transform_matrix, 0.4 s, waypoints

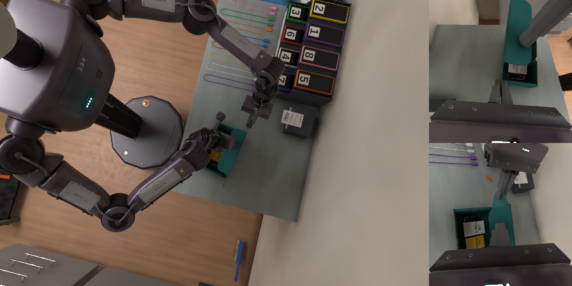R 572 41 204, 48 30 -82, 87 -9 48, 0. L 616 128 160, 0 -58 -82, -100 1 0, 2. Base. Camera 554 -109 1246, -4 10 -99, 94 34 -1
right matrix: -0.071 0.874 0.480 0.572 0.950 -0.087 0.298 0.041 0.303 0.478 -0.825 0.204; gripper: 0.000
left matrix: -0.014 -1.000 -0.004 0.616 -0.817 0.014 -0.576 0.128 0.576 -0.004 -0.817 0.160; gripper: 0.002
base: 0.000 0.000 0.000

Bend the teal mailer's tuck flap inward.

right matrix: -0.071 0.910 0.409 0.596 0.938 -0.079 0.338 0.006 0.340 0.408 -0.847 0.251; gripper: 0.012
left matrix: -0.011 -1.000 -0.005 0.616 -0.816 0.012 -0.578 0.129 0.578 -0.002 -0.816 0.156; gripper: 0.000
